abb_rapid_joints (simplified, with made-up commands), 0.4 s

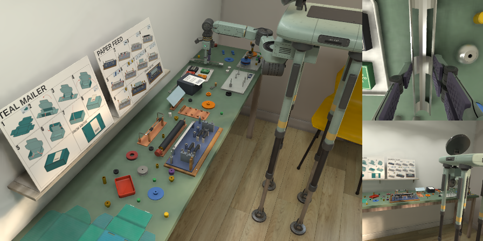R joints 75 90 -86 83 -91 94 1, 715 -323 817, 0 0 -100, 12 -99 0, 35. Torso joints 618. Base. Camera 16 1574 1826, 34 -72 -61, -91 -42 0
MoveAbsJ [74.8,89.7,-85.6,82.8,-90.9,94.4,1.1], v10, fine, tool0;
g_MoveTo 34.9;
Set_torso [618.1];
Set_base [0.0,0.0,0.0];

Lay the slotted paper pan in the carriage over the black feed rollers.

MoveAbsJ [75.8,93.0,-80.1,92.0,-86.7,99.8,4.3], v300, fine, tool0;
g_MoveTo 32.7;
Set_torso [620.6];
